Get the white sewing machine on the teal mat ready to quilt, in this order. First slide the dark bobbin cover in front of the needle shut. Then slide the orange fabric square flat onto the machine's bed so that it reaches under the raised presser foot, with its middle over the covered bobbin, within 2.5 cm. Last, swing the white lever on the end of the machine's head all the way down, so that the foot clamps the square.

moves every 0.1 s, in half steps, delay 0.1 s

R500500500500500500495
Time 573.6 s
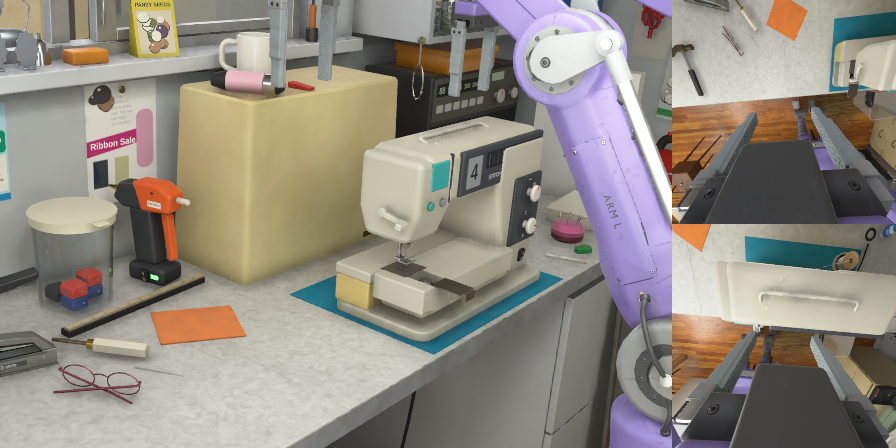C520 R562570612500600500564500577080e636529545 L494556535500600500564500577080e567535483

R500504494496502506500 L496506506501498502500
R501510485492504513489 L486514515504498505500
R505516477486506522500 L479524524504496507500
R505520471483508525493 L472530529505494509500
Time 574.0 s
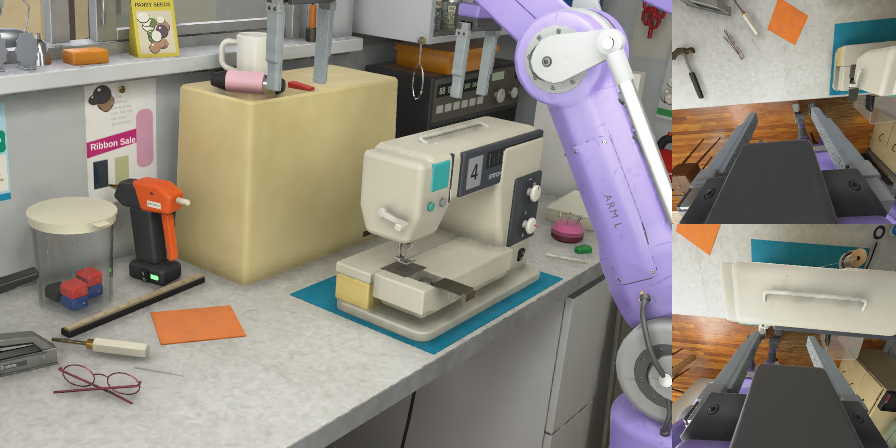C520 R562572610494600496566507575069e638528543 L492558538498600502563500577080e567535482

R505520466480510528500 L467534534506492513500
R504520467480510528494 L464536536506492513497
R506520468481510530500 L464538536506492513500
R504520469481510530493 L464538536508492512500
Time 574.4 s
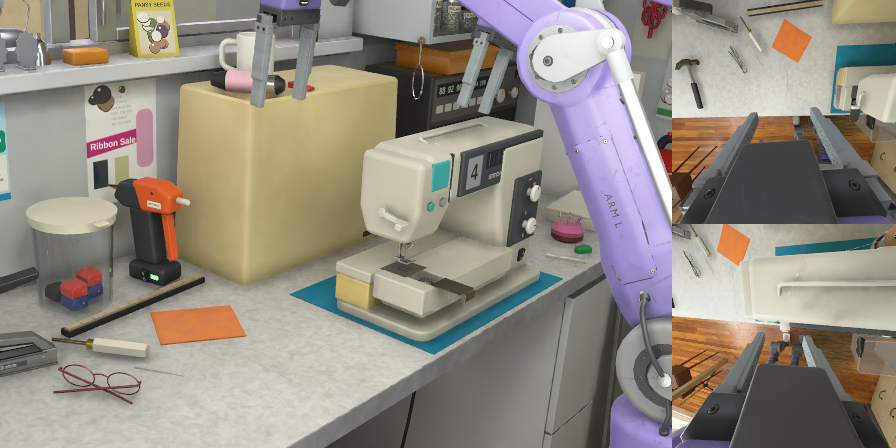C520 R563576603473595484567531568056e646525536 L485566545489599505559502581077e568535483

R504518467480510528500 L464536538509492514500
R505518466480508528494 L464536538507492514500
R506518468480508528500 L464538538506494513500
R507518470480510528494 L464538536506494513500
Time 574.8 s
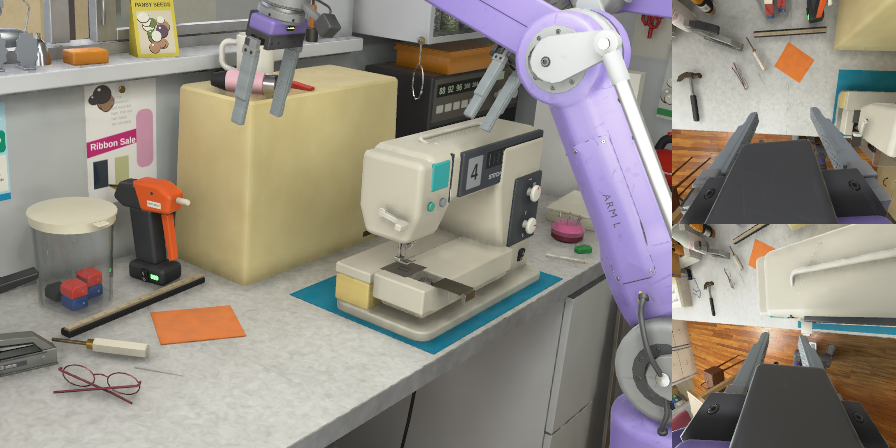C520 R564580596452583473562554557043e652524528 L477574553479597510554503584077e568535484

R505516471480510528500 L464536536508492512497
R504516469480510528493 L465536535508492512500
R506518468480508528500 L465536535506492513500
R507518470480508528494 L464536538506492513500
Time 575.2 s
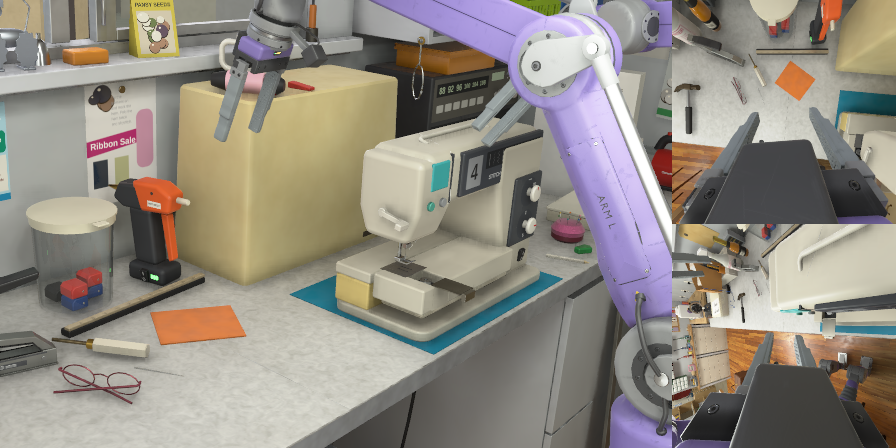C520 R565584589434567467552573543030e656523521 L470582560470595514549503587074e567537486

R507516472481510530500 L464536536509492514500
R507514472480510528493 L464536536509494514500
R507514470480510528500 L465536535506494513497
R507516472480508528494 L464536538506492513500
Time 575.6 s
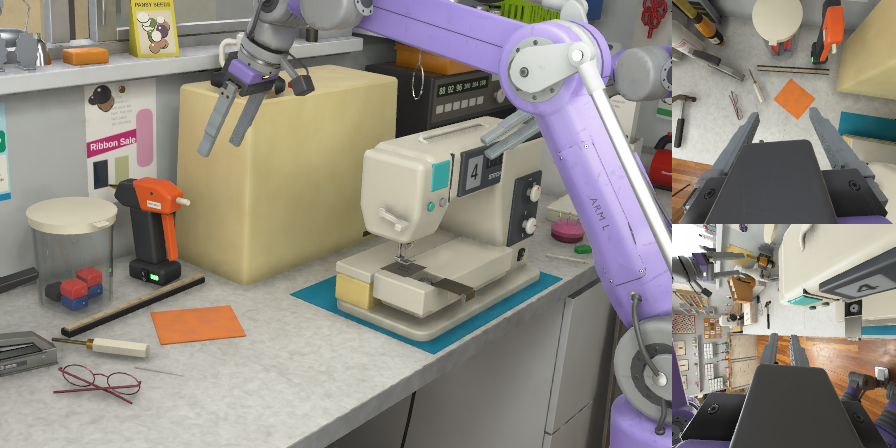C520 R566587583419546464537588529017e656523517 L462589568461590517544502590074e565539489

R509516471480508528500 L464536536506492513500
R510516473480510528496 L464536536508492512500
R510514473483510529500 L465536533508492512500
R508514474483510529495 L467532533506494513500
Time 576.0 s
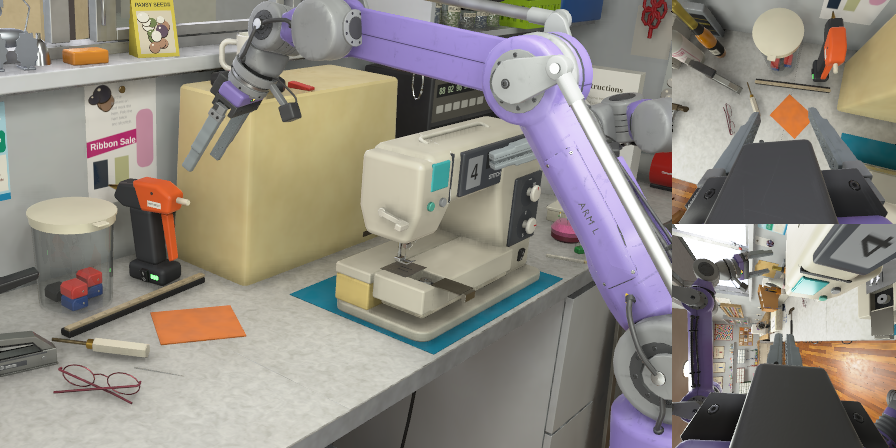C520 R568591577409522465519597513004e655523518 L454597576452586519538501592071e561543493

R509514476481508525500 L472528529506494511500
R508512480484506520500 L479522524504494507500
R506506487490504514500 L488514515502498506500
R502502493 L496506506501500502500
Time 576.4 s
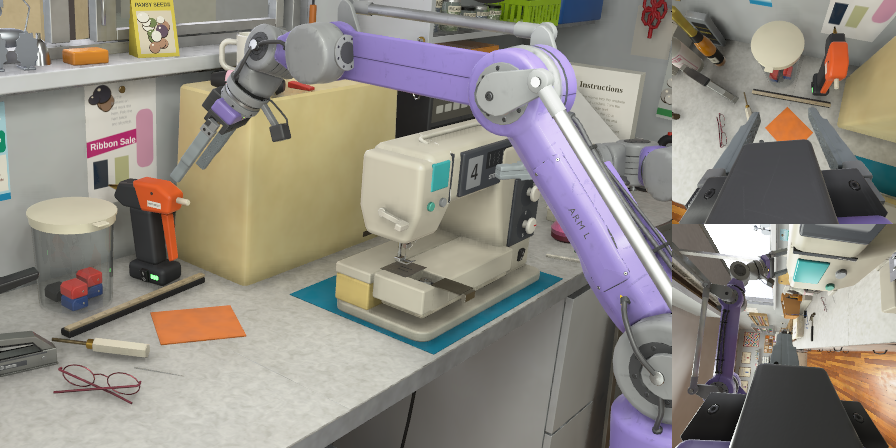C520 R570593573405501469501600500000e652523526 L449603582445581520534500594071e558547497

hold
hold
L499500498
R500504500 L499504498
R502512499e501512497 L501514497e502514499
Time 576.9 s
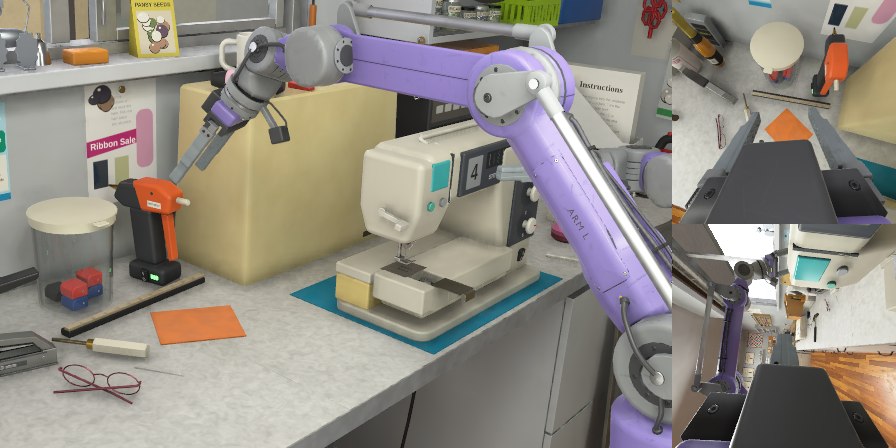C520 R570593572405500470500600500000e651524527 L449603582445581520534500594071e558548498

R502524499e504526494 L502526499e502534499
R502534499e507538489 L502534499e502552499
R501540497e506544492 L502538499e500556500
R500548500e502546499 L500548500e500558500
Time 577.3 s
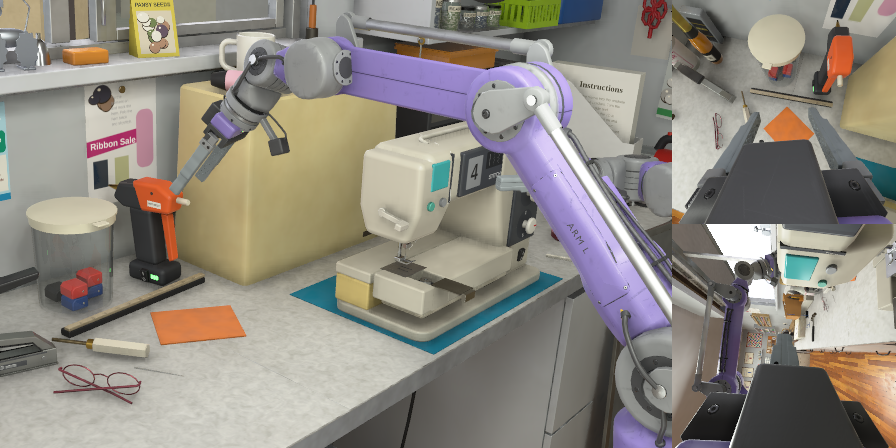C520 R570598572405500469500600500000e652528527 L449609582445581520534500594071e558554497

R499552503e500546506 L498552501e500556500
R499546503e501544502 L498546501e500554500
R500540500e503542497 L500540500e499552503
R500540500e502542495 L500538500e501550502
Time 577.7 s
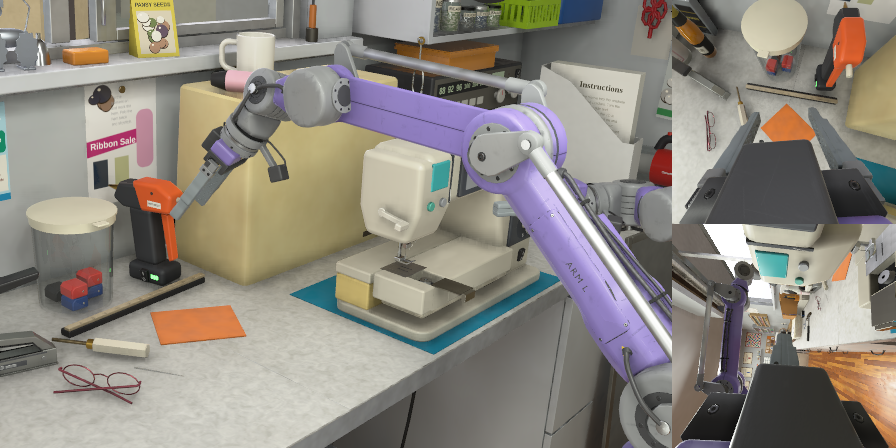C520 R570609572405500469500600500000e652538528 L449619582445581520534500594071e558566497

R500542500e502542499 L498542501e499548503
R499544503e499540503 L499544503e499546503
R498540501e500540500 L499542503e500544500
R500538500e501540496 L500538500e500544500
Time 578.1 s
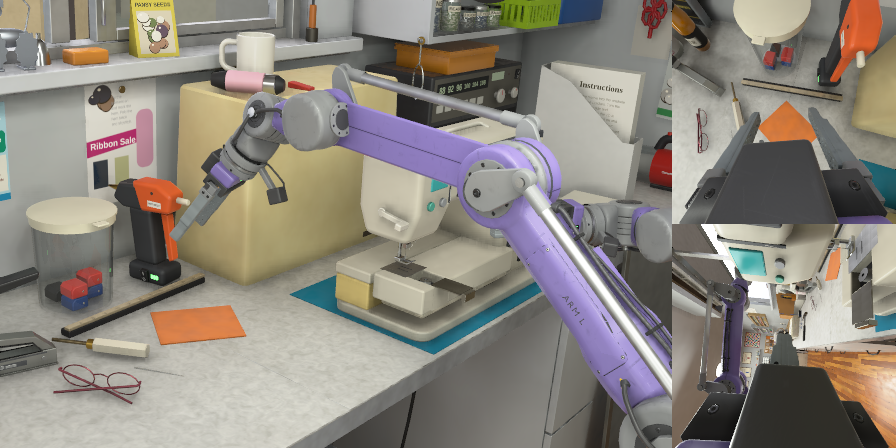C520 R570618572405500470500600500000e652547528 L449628582445581520534500594071e558576498

R500540500e501542496 L500540500e500544500
R500544500e498542501 L500542500e500544500
R498544501e498542501 L499544503e498544501
R498544501e497542499 L498544501e498542501
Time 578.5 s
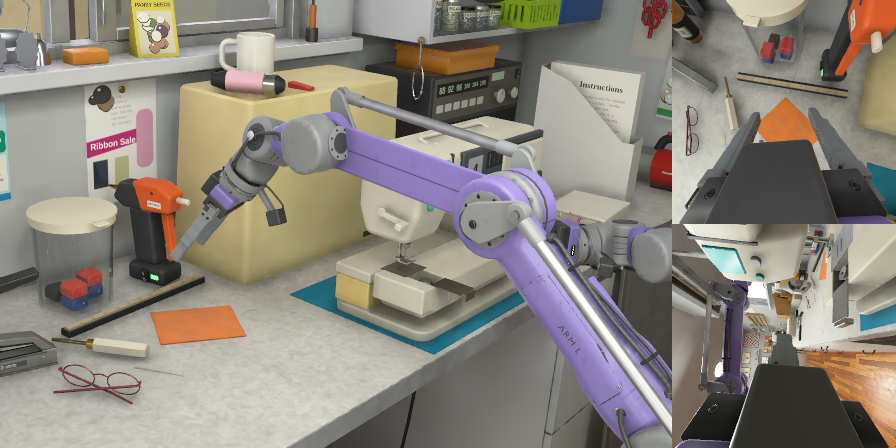C520 R570627572405500470500600500000e652556528 L449637582445581520534500594071e558586498

R500542500e497542497 L500542500e500540500
R500540500e499542492 L500540500e500540500
R500540500e499542492 L500540500e500542500
R500540500e499544492 L500540500e500542500
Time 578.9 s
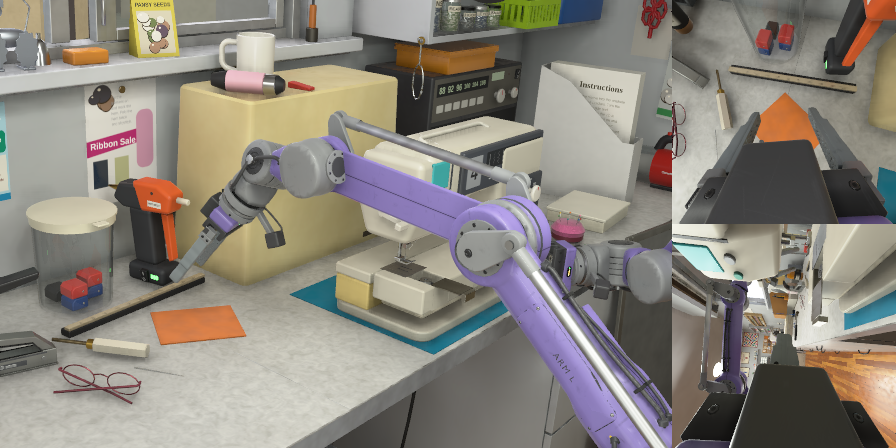C520 R570636572405500470500600500000e651565527 L448646582445581520534500594071e558595498

R500542500e499546492 L500542500e500542500
R500540500e498546488 L500538500e500540500
R500532500e502544480 L500530500e500540500
R500520500e503536478 L500518500e500530500
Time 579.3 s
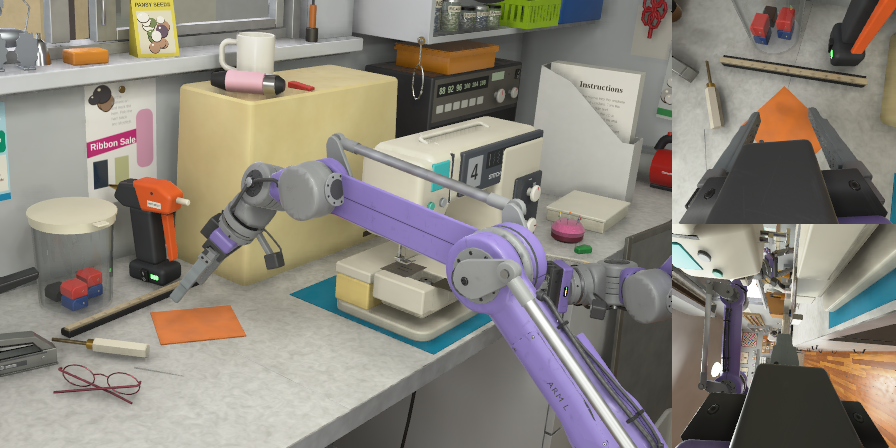C520 R570645572405500469500600500000e651574525 L448655582445581520534500594071e558604498

Re502518487 Le502514499
hold
hold
hold
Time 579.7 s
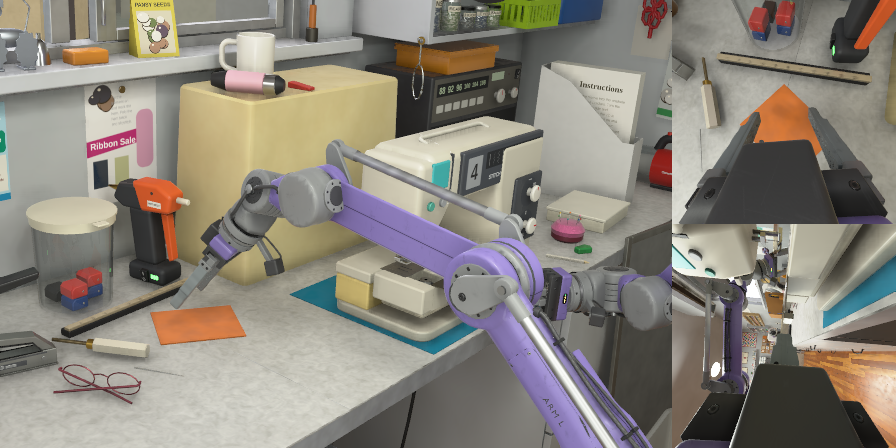C520 R570647572405500470500600500000e652579522 L449656582445581520534500594071e557608498

R500502500
hold
R490502508 L501512497
R474502517 L502526495
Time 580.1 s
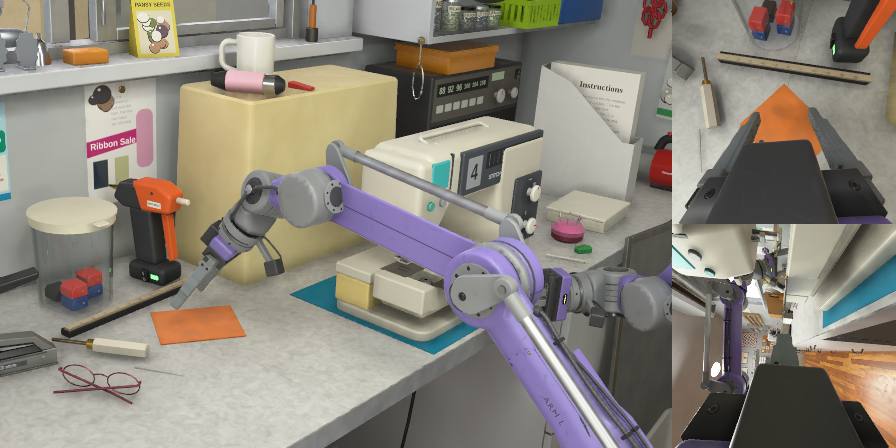C520 R570647572405500470500600500000e651579523 L449657582445581520534500594071e557608498

R466502524 L502534493
R467502526 L502538493501498502500
R469502526 L502532495
R470500525 L501522497
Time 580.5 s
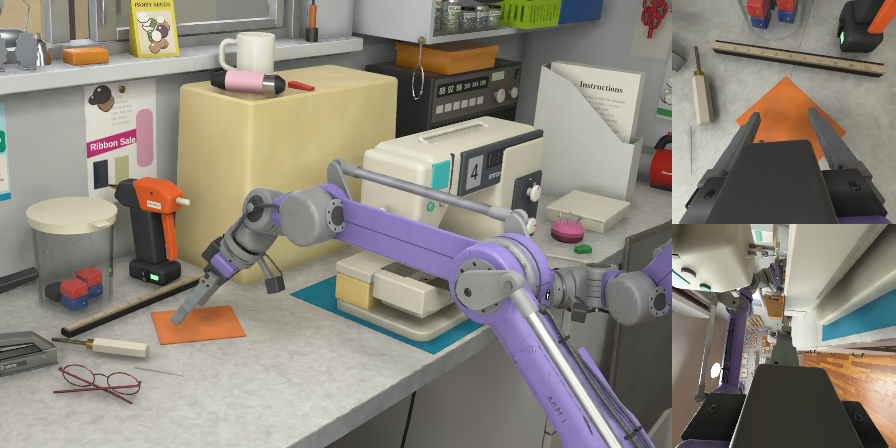C520 R563647577405500469500600500000e649579528 L449664580444580520533500594071e559606497

R474500522 L500514500
R477502520 L500512500
R482502517 L500510500
R486500513 L500508500
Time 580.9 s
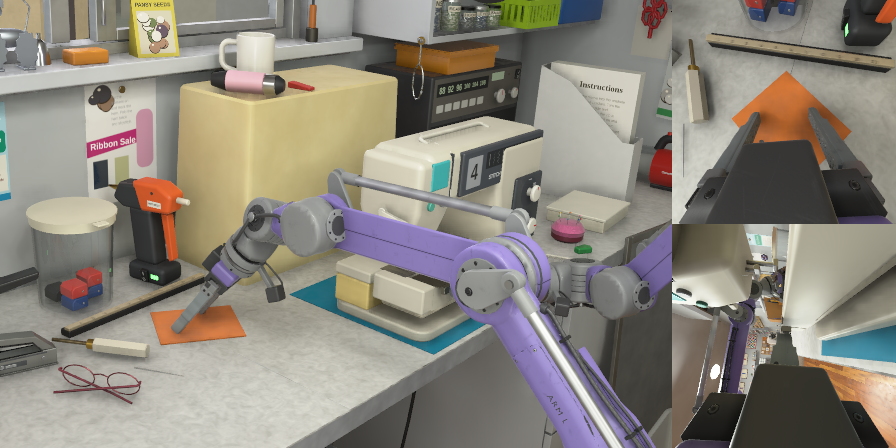C520 R558647582405500469500600500000e647580533 L449667580444580520533500594071e559605497

L500508500
R494500506 L498510501499500498500
hold
L498508501
hold
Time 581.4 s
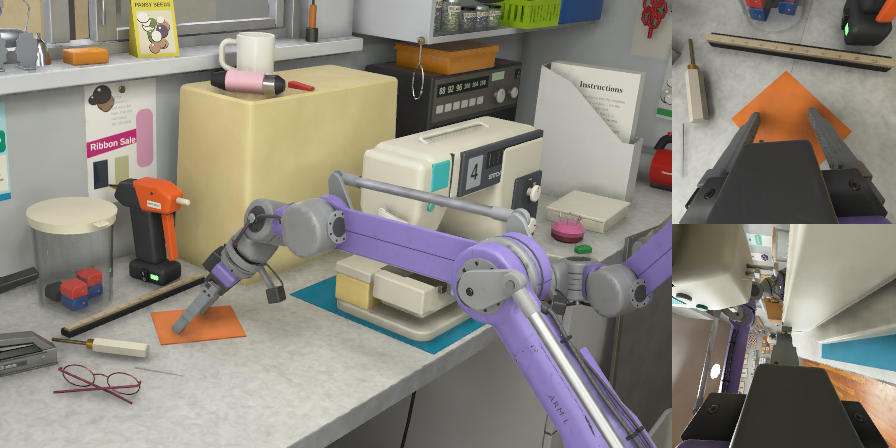C520 R557647582405500469500600500000e646580534 L449667580444580520533500594071e559605497

R503502497 L514508493499504496500
R518502485500500500510 L537508483497510492500
R535500471500498500507 L559508476495518487500
R543500464500500500508 L574508470492522484500
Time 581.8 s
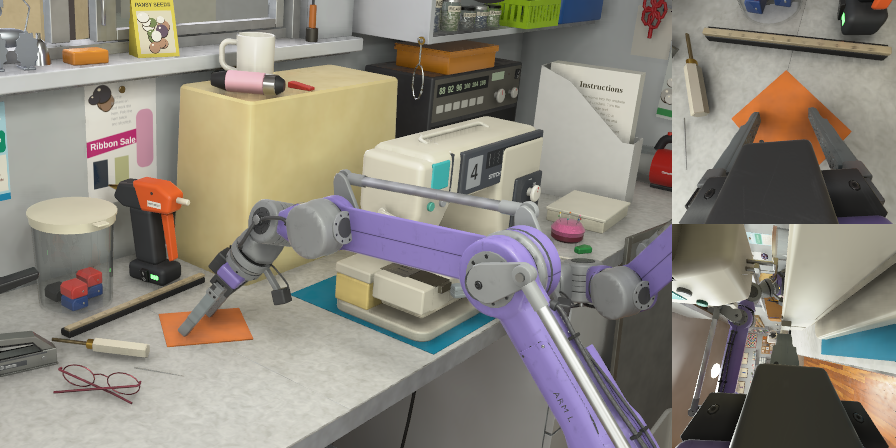C520 R560647580405500468500600500000e647580533 L454667578447582522538500592071e561602494

R545500459 L581508466490524482500
R545502457500500500507 L583508465489526480500
R534508452500498500500 L581508466489526480500
R518518447500496500503 L582508468488526483500
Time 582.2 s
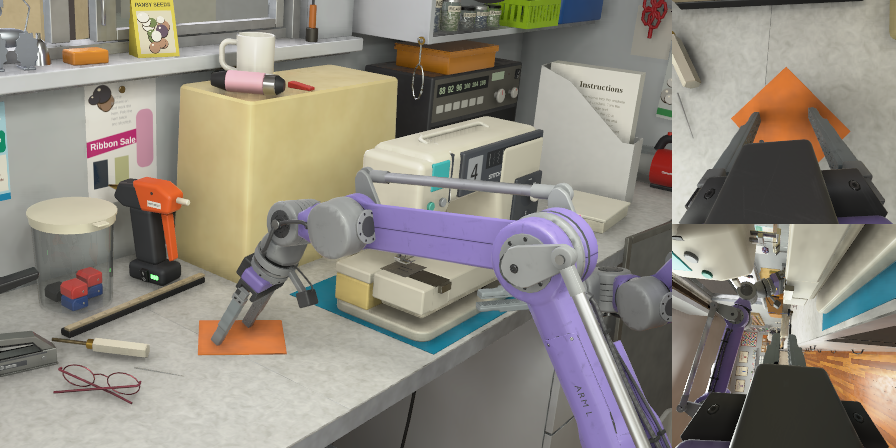C520 R569648571405500469500600500011e651579525 L471667571461589525554500584071e569593487

R497524448500492500500 L584508467488526483500
R481530451500492500503 L584508467486526484500
R471532453500492500500 L582508468486526484500
R469532453500492500503 L583508465484526484500
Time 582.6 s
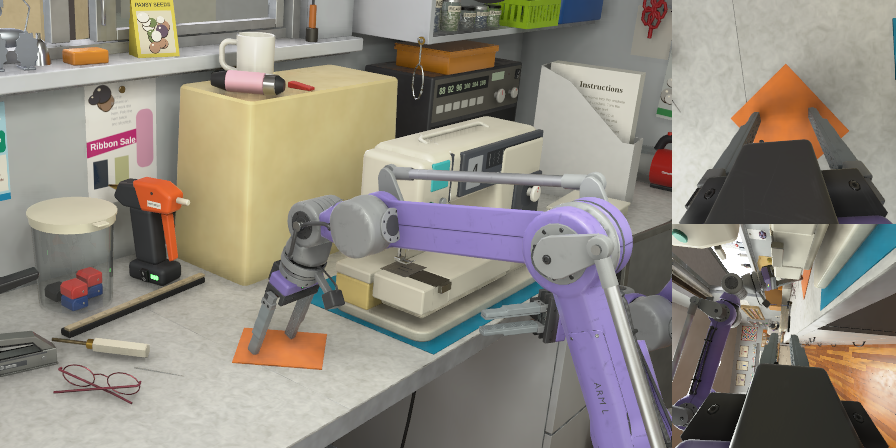C520 R568653560407499464499600500017e652579525 L488667564475594523568500573071e576587480

R467532454502490499500 L583508465484526484500
R467534454501490497503 L583508465483526487500
R469534453499492498500 L584508467483526487500
R470534455500492500503 L583508465483526487500
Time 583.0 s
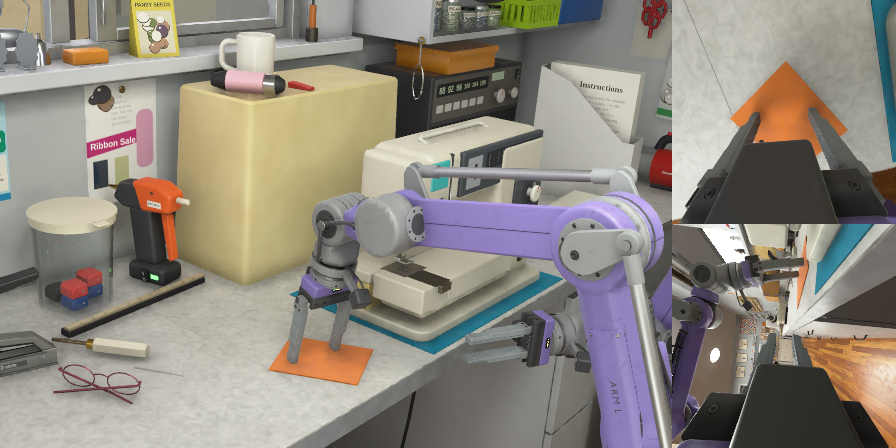C520 R561660550409500458500600500023e648580533 L505668557488598516581500559071e582584475

R471532457500492500500 L581508466482526489500
R471530459499492498500 L581508466482524489500
R477524463501492497500 L572508469484522491500
R482520472 L557508476487518494500
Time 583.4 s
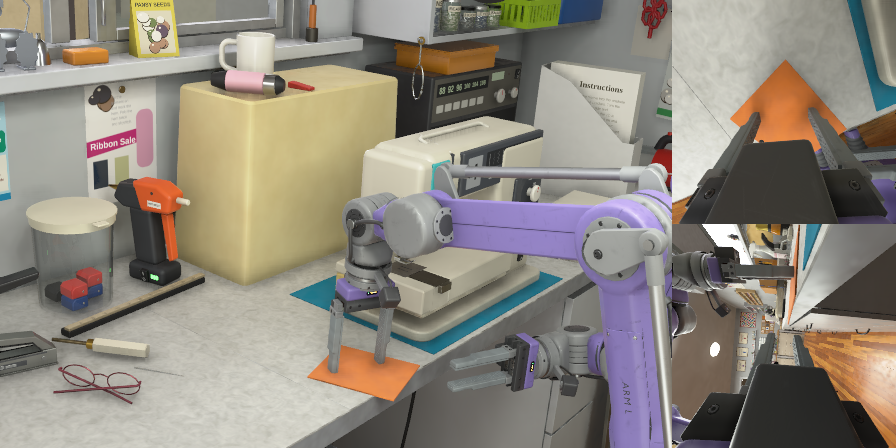C520 R555667541412500453500600500026e640583541 L521668550497600505590500544071e587581469

R490512482500498500500 L535508486492512496500
L517508494
hold
hold
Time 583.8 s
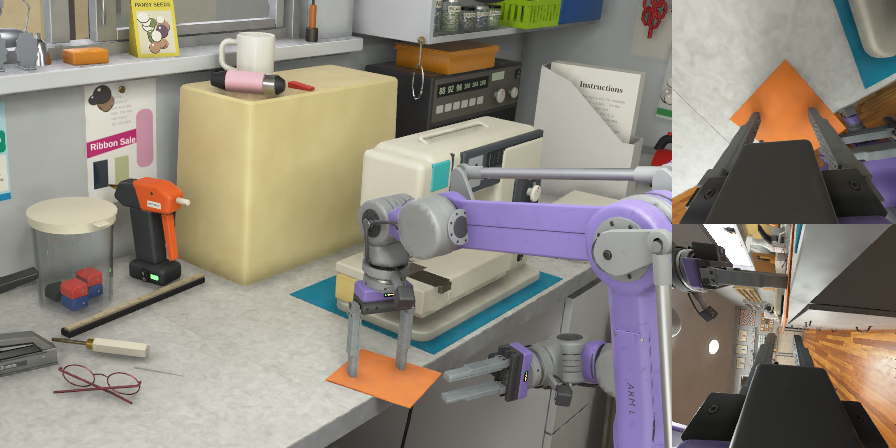C520 R553669538412500452500600500026e636585543 L527668547499600501592500538071e590580467

R478500499500498500500 L502508499
R457500498
R448500497
R453500499500500500474 L502502499
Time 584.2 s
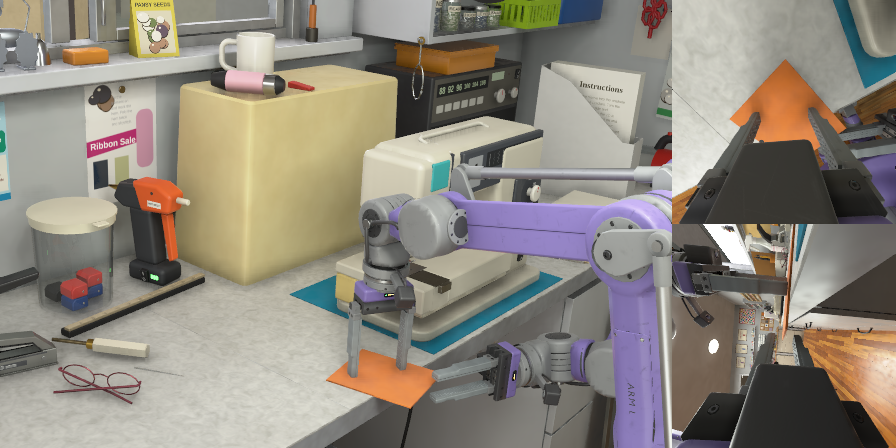C520 R547669538413500451500600500026e635585544 L527668547500600501592500538071e590580467

R470500500 L502476499
L500444500
L500414500
L501398502501498497491
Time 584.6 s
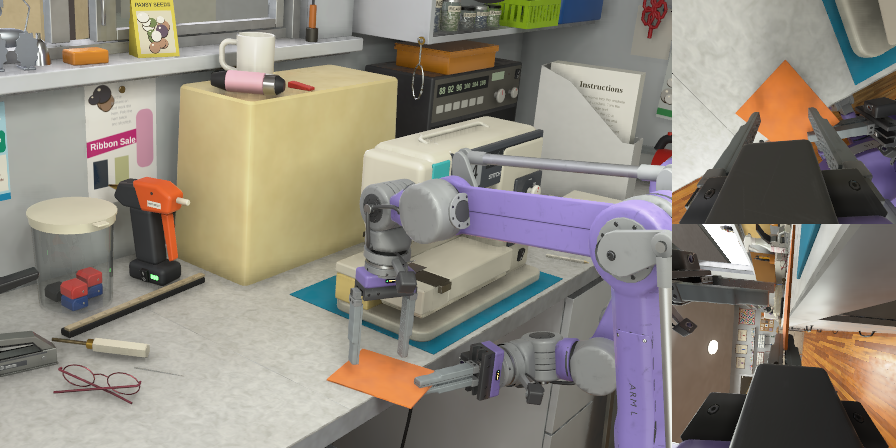C520 R542668538413500451500600500002e633586544 L528660547500600501593500538071e590580466

L501394510506494492500
R501496502 L503400520510490486481
R501470504 L505420528514486480500
R504440505 L505438532519482475489
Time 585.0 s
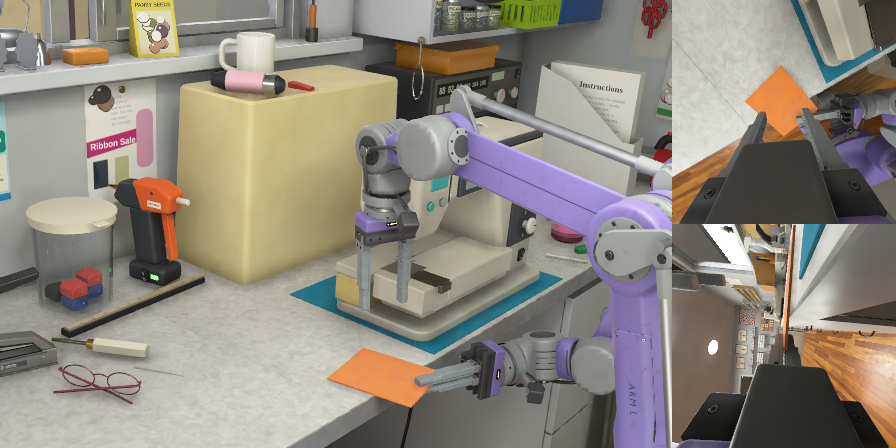C520 R542667538413500451500600500002e633586544 L528639550507600506590491542052e590580467

R508412506 L505450534520480472500
R513400513 L506454536520480472490
R526408533500506500500 L506456536521480474500
R542428555499512503500 L504454537521482474489
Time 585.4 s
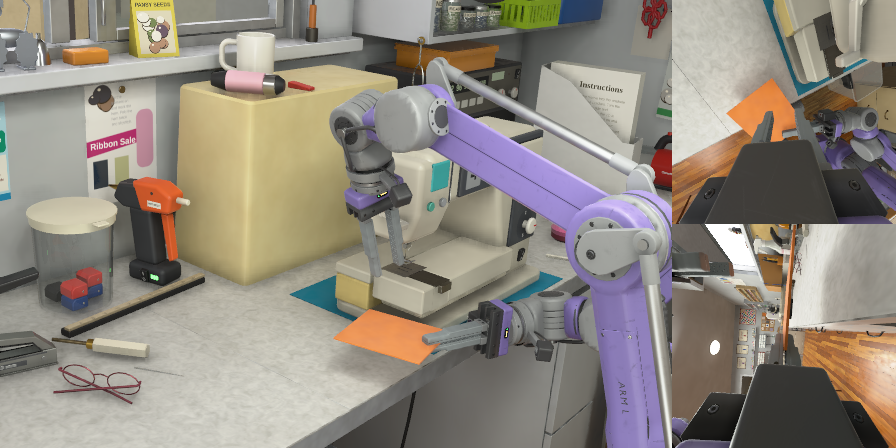C520 R544649540413501451501600501002e652579530 L529628557524595522579468552031e585582471

R556458572499516503500 L504454537519482475500
R563486584499518503500 L504454537519482475490
R566500587501518502500 L503454535521480474500
R563504586500516500500 L504454537521480474491
